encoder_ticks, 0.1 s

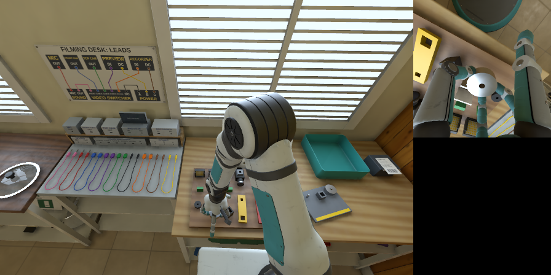R joints -27 35 134 0 11 -38, 374 165 868, 0 0 -100, 41 91 0, 48, tips 0 -32 146, 96 -31 143, 19 25 146, -19 26 147, -99 -32 140. Torso joints 773. Base. Camera 23 192 1722, 70 2 -71, 4 -100 0
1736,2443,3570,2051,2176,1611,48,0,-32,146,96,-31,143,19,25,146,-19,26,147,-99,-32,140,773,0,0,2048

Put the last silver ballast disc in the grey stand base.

1821,2382,3598,2049,2210,1625,33,0,-18,140,100,-32,139,11,15,141,-11,14,141,-94,-30,143,774,0,0,2048
